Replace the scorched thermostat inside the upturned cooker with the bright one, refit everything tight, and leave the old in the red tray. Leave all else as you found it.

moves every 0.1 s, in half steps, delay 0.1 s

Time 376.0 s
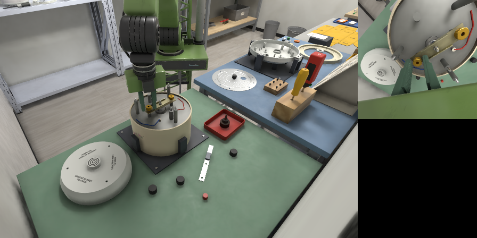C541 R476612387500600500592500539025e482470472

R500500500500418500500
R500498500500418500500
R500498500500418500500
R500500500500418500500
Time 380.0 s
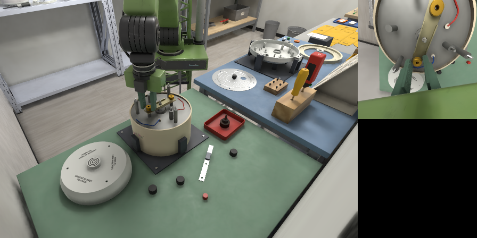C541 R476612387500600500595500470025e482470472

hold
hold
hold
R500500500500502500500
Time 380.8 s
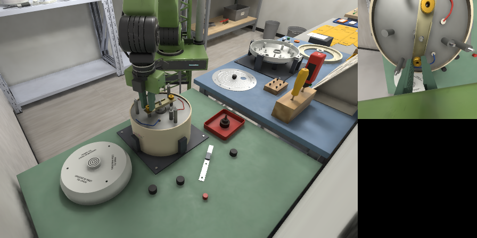C541 R476612387500600500587500450018e482470472

R500500500500580500500
R500500500500580500500
R502500500500582500500
R502500500500582500500
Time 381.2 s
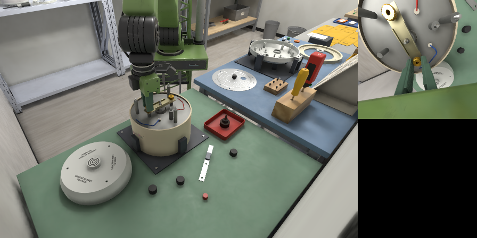C541 R476612387500600500542500409018e482470472

R502500500500580500500
R502500500500580500500
R502500500500582500500
R502500500500582500500
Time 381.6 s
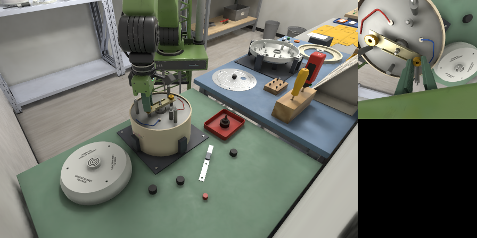C541 R476612387500600500481500402018e481470472

R502500500500582500500
R502500500500580500500
R502500500500580500500
R502500498500582500500
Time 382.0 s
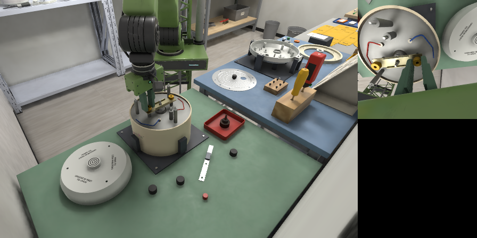C541 R476612387500600500428500431018e482470472

R502500498500582500500
R500500500500580500500
R500500500500580500500
R500500500500582500500
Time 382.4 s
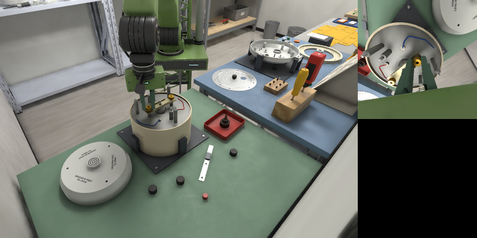C541 R476612387500600500401500485018e482470472

R500500500500582500500
R500500500500582500500
R500500500500580500500
R500500500500580500500
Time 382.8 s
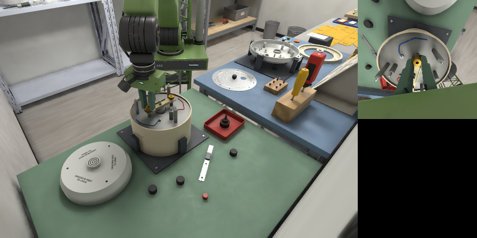C541 R476612387500600500411500546018e482470472

R500500500500582500500
R500500500500582500500
R500500500500582500500
R500500500500580500500
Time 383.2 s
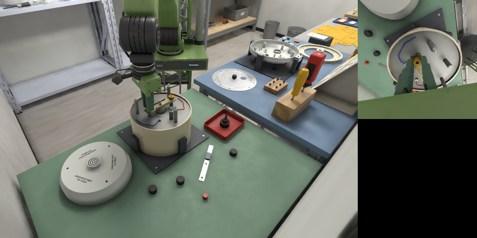C541 R476612387500600500454500589018e482470472

R500500500500580500500
R500500500500582500500
R500500500500582500500
R500500500500582500500
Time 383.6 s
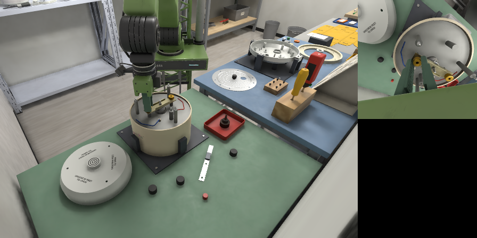C541 R476612387500600500514500599018e482470472

R500500500500580500500
R500500500500580500500
R500500500500582500500
R500500500500582500500
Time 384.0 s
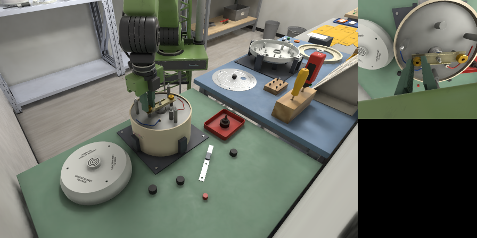C541 R476612387500600500568500573018e482470472

R500500500500582500500
R500500502500568500500
R500500502500536500500
hold
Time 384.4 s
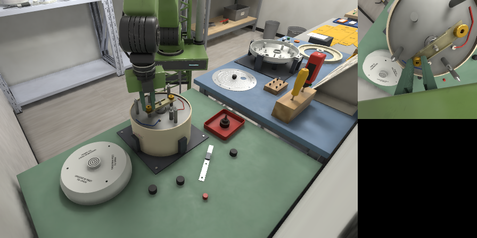C541 R476612387500600500597500523018e482470472

hold
R500498500500488500510
R500498500500472500507
R500498502500448500500
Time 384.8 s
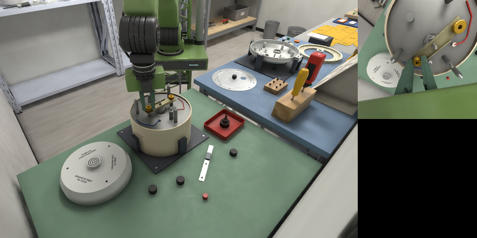C541 R476612387500600500598500522019e482470472

R500500500500428500500
R500500500500420500500
R500500500500418500500
R500500500500418500500
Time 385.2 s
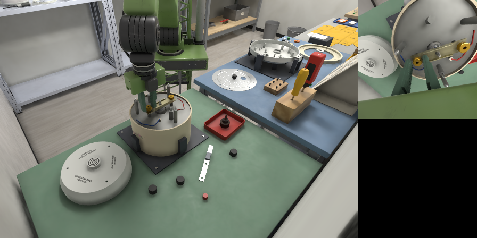C541 R476612387500600500576500565025e482470472

R500500500500418500500
R500500500500418500500
R500500500500418500500
R500500500500418500500
